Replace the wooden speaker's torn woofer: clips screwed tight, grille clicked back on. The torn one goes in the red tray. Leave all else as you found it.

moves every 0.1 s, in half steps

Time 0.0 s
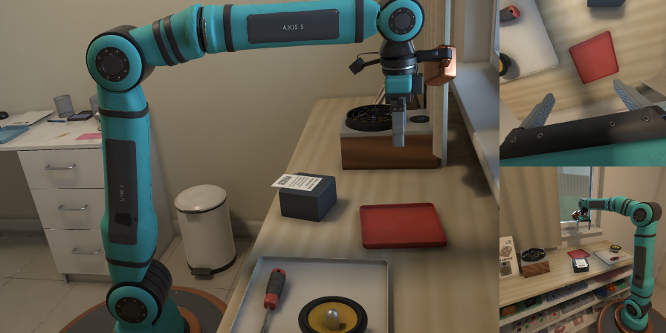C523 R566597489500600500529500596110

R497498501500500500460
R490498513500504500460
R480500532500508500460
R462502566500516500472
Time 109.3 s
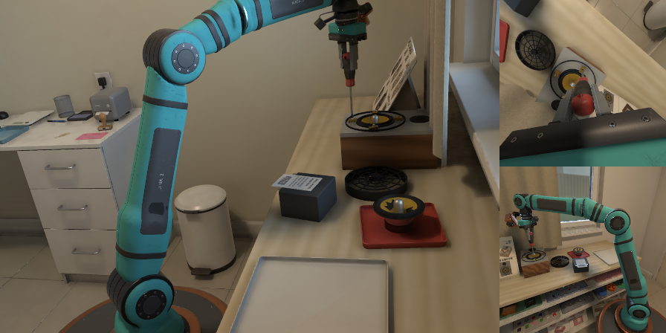C523 R562589612500600500454500589031

R497502501500644500500
R497502501500646500500
R497502501500646500500
R497502501500648500500
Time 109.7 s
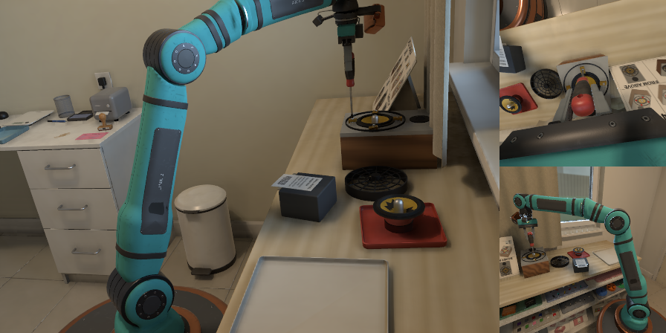C523 R562589613500600500521500598031

R497502501500640500500
R498502499500604500500
R498502499500562500500
hold
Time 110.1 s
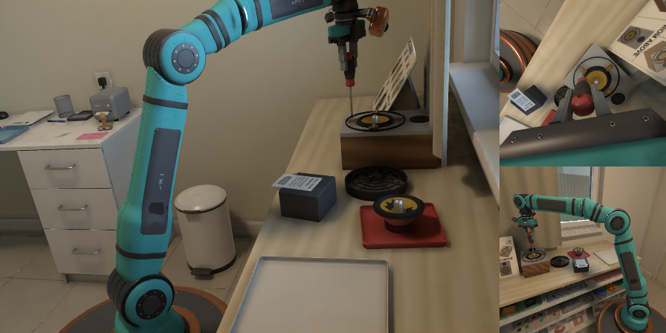C523 R562589613500600500579500561031

hold
hold
hold
R498490499500500500500
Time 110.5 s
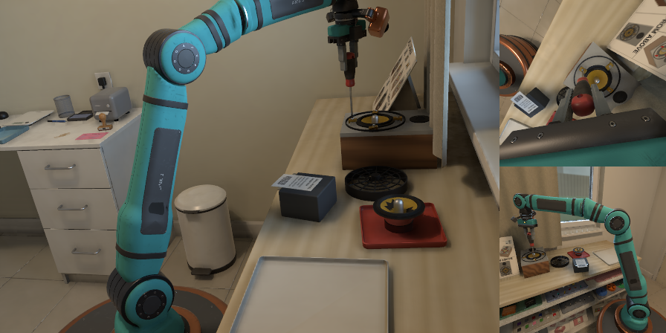C523 R562589613500600500581500559031

R498480499500486500500
R499474494500450500500
R497470489500408500500
R500482486500378500500
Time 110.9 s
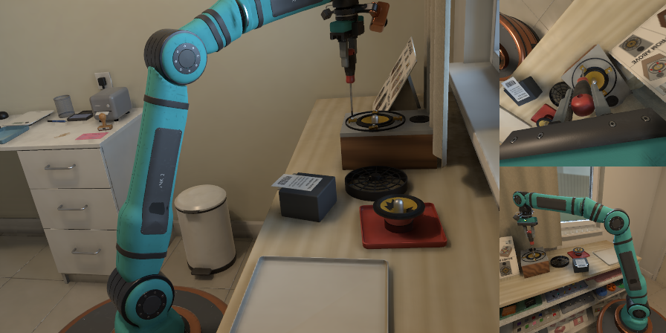C523 R562586612500600500560500580031

R503492480500366500500
R505496477501362498500
R506496471501362498500
R506496468501360498500
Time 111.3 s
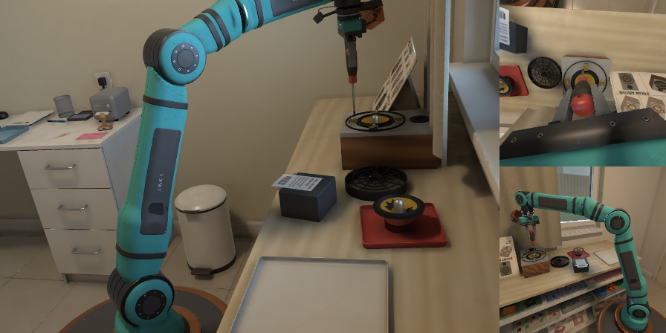C523 R563586609500600500487500599031

R508496468500360500500
R508496468500360500500
R508494468500362500500
R509496466500362500500
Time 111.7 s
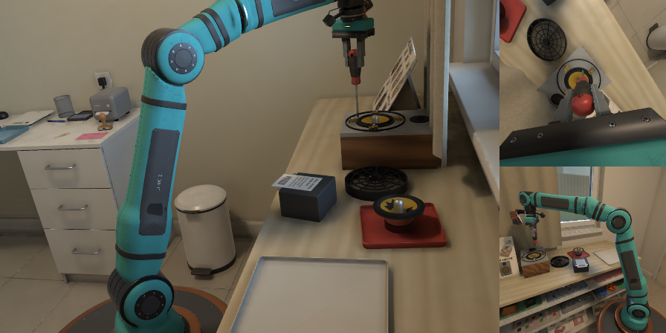C523 R565586604500600500421500561031

R509496466499360502500
R509496466499360502500
R509498470499360502500
R509496470500360500500
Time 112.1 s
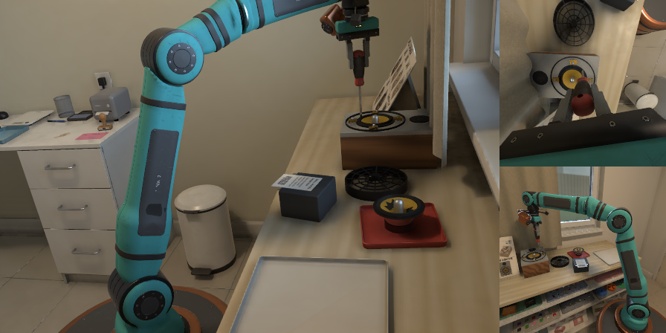C523 R566586599500600500400500498031

R508496472500360500500
R506496475500360500500
R505496480500360500500
R503498483500360500500
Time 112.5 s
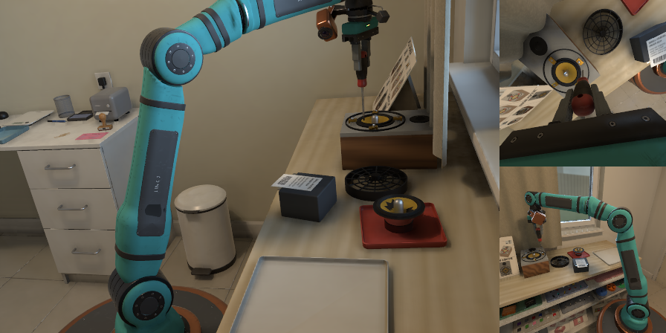C523 R568585595500600500431500428031

R504498486500360500500
R502504489498360499500
R500512493498368499500
R498522496498404499500
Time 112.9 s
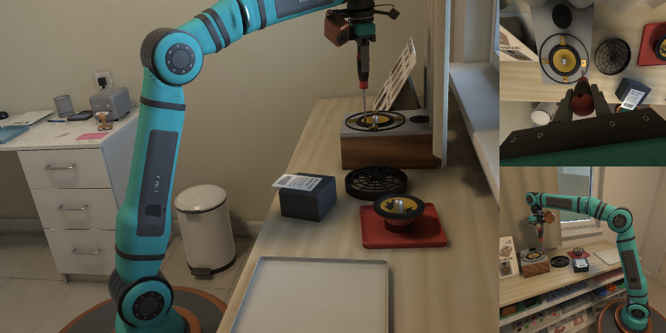C523 R569587593500600500510500400031

R497526498
R499522497500480500500
R502516497
R509506496
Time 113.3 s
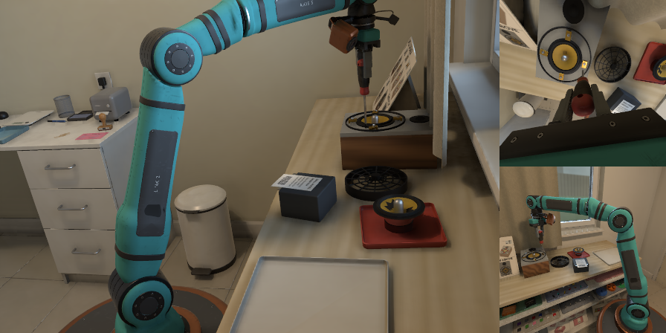C523 R569591593500600500525500403031

R512500496
R511496497
R506492499
R501490498
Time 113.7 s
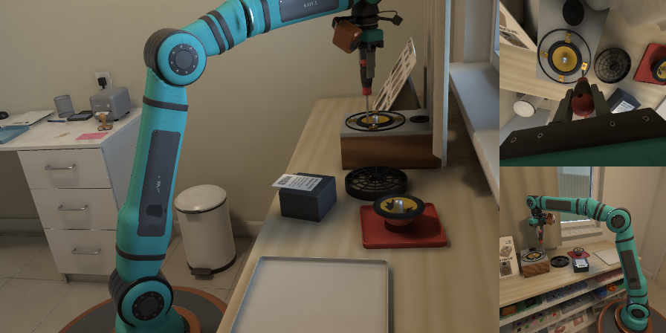C523 R571591593498600500525501403031

R500488500
R501488503
R504490509
R507494511
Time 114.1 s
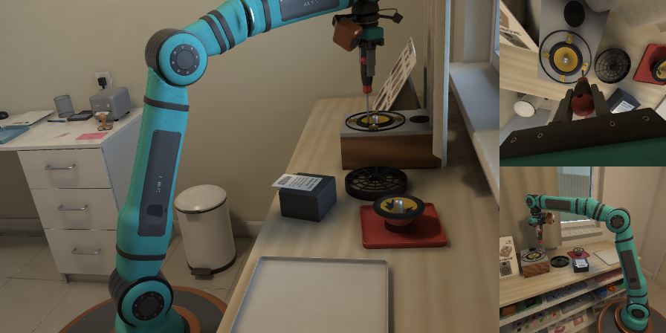C523 R572590594499600500525501403031

R509494512
R500496514
R492494516
R480496513
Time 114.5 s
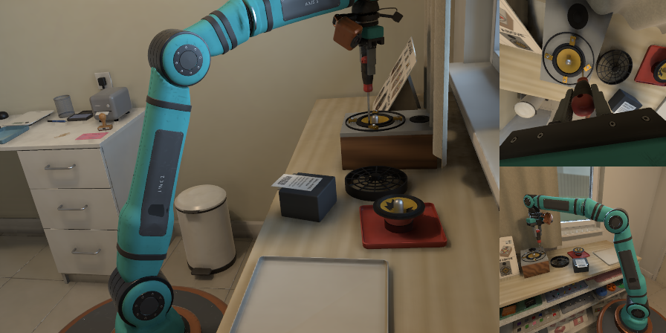C523 R572590596500600500525500403031

R472496504
R471496487
R476496471
R491498466
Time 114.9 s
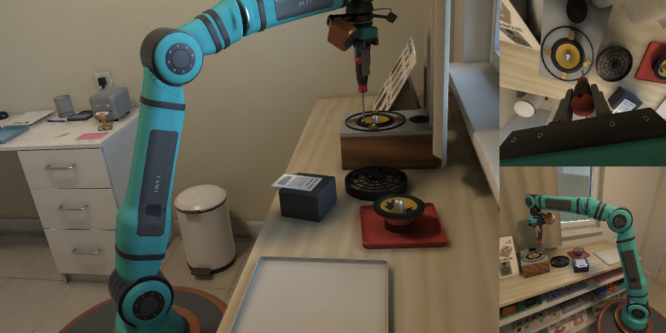C523 R568590595500600500525500403031

R507500469
R517500487
R520498503
R517496515
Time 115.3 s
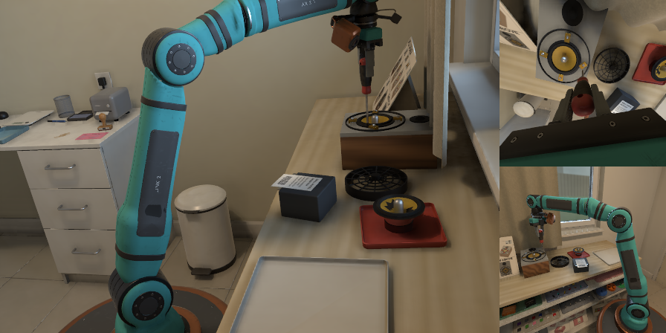C523 R571590593500600500525500403031

R514498518
R510496514
hold
hold
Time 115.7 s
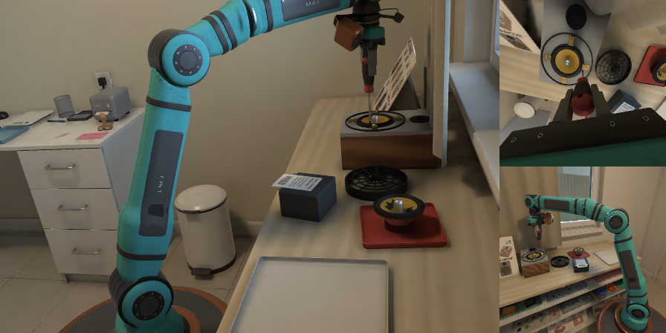C523 R573590595500600500525500403031

hold
R497484498
R497474498
R503472488
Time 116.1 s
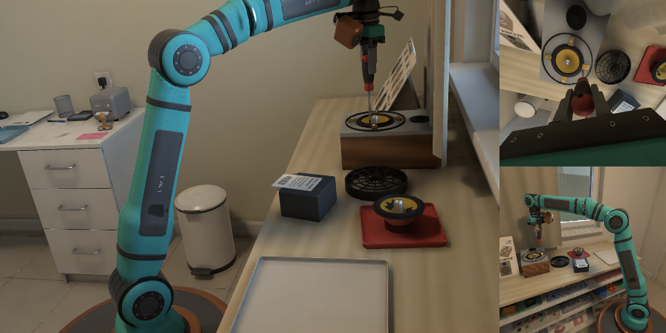C523 R573589595500600500525500403031

R510480480
R513492480
R508498486
R503502492
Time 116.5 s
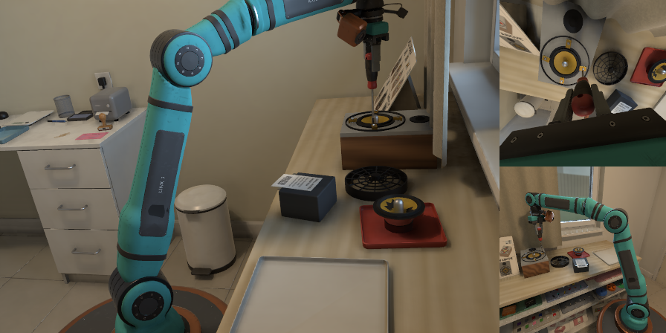C523 R575587592500600500525500403031

R498504496
R498506496
R498506499
R498508499
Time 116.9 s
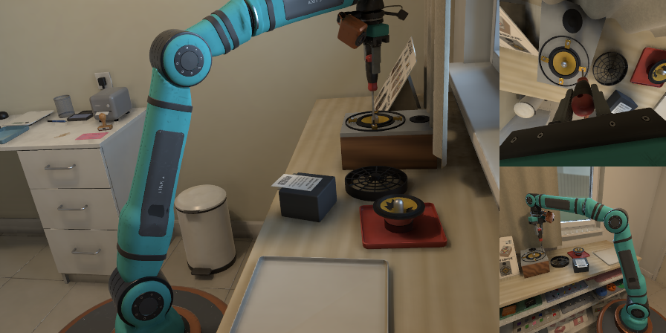C523 R575588592500600500525500403031

R498508499500506500500
R497506498500542500500
R497506498500586500500
R497506498500622500500
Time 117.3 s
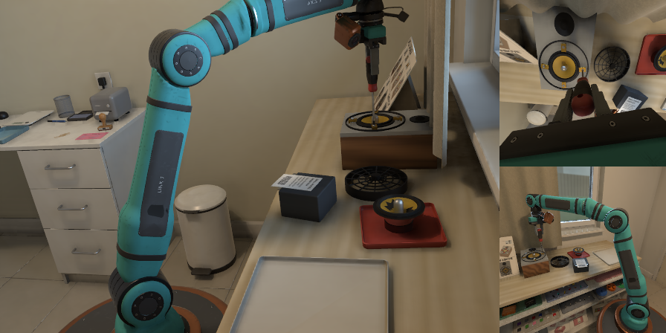C523 R575589592500600500499500400031

R497504498500636500500
R498504496500642500500
R498504496500642500500
R495504497500642500500
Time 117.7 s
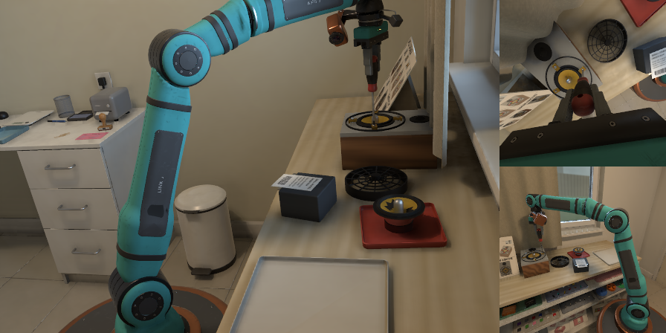C523 R575589592500600500429500430031

R495504497500642500500
R495504497500642500500
R495504497500644500500
R496504500500644500500
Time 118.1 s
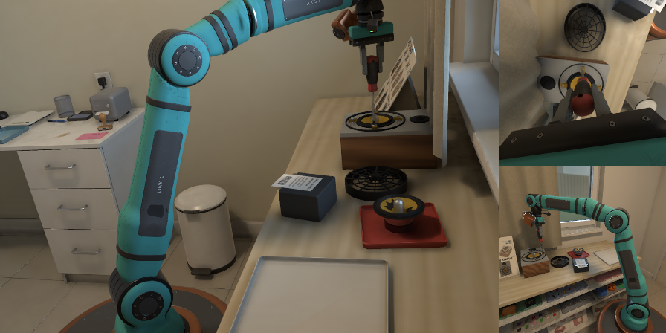C523 R574589591500600500400500501031

R496504500500644500500
R496504500500642500500
R496504500500642500500
R496504500500644500500
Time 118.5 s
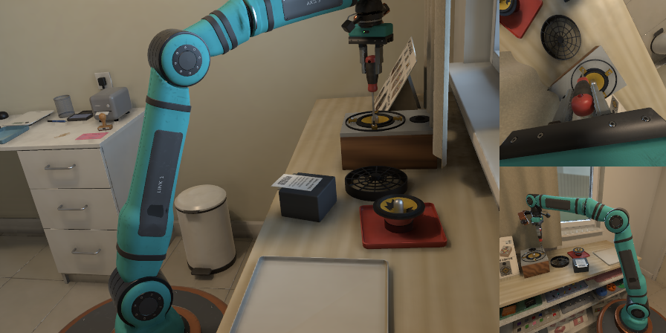C523 R574589592500600500430500572031

R496504500500644500500
R496504502500646500500
R496504502500646500500
R496504502500646500500
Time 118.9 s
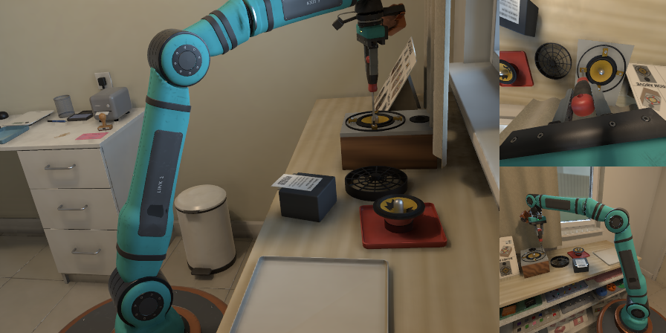C523 R574589592500600500502500600031

R497504501500646500500
R499504502500646500500
R500504500500640500500
R500504500499604502500
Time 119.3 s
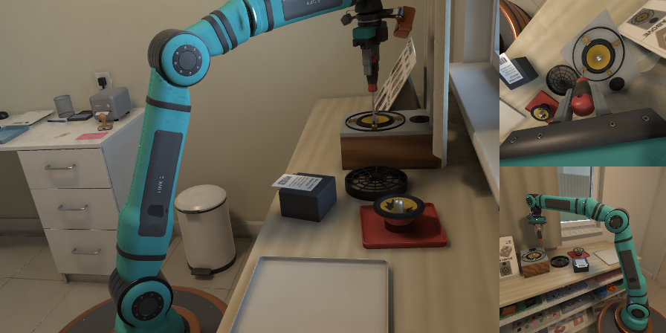C523 R574589592500600500570500571031

R498504499500562500500
hold
hold
hold
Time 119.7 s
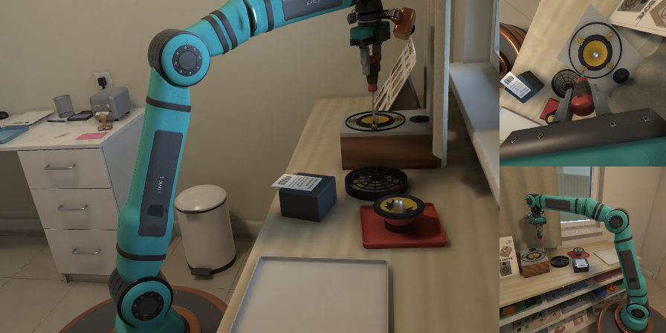C523 R574589592500600500581500559031

hold
R498490499500500500505
R498476499500496500500
R497458498500498500500
R492444490501502498500
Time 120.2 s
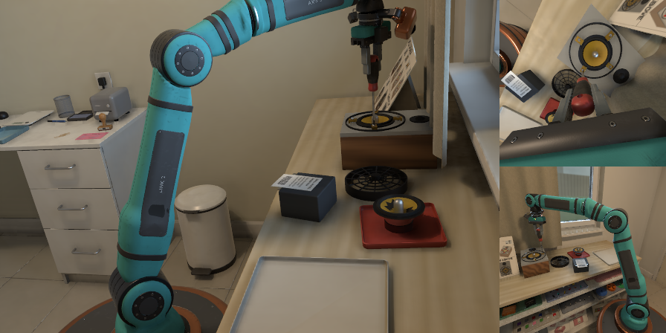C523 R574587592499600500580501560032

R481454474501496498500
R473478453500486500500
R456500419500468500500
R440514388500454500500
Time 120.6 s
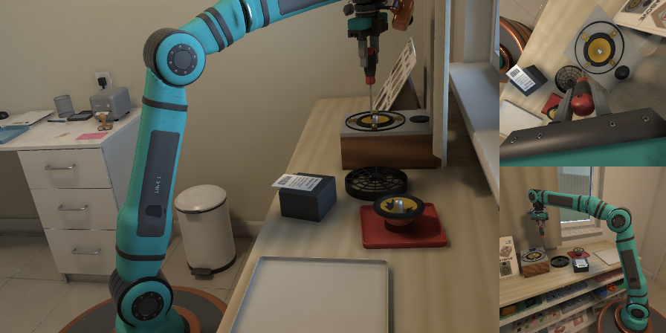C523 R572582588500600500578500563032

R428524366500444500500
R420528356498438499500
R419528353498436499500
R419530351498436499500
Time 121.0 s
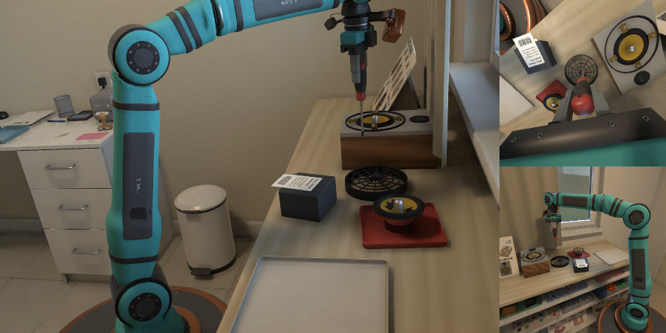C523 R561586567500600500555500583032

R419528351500438500500
R419530351500438500500
R419528353500438500500
R419530353498440499500
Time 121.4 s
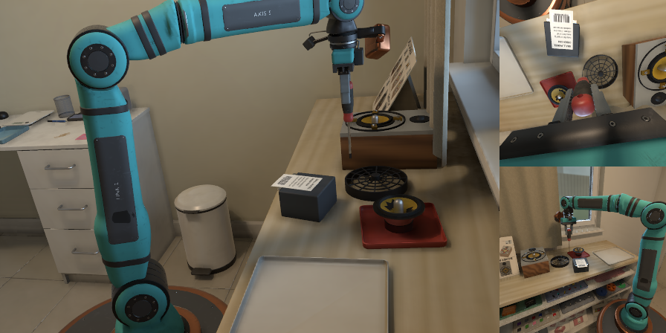C523 R547592541500600501518499598032

R420530352498440499500
R419530351498440499500
R419528351499440502500
R419528351499440502500
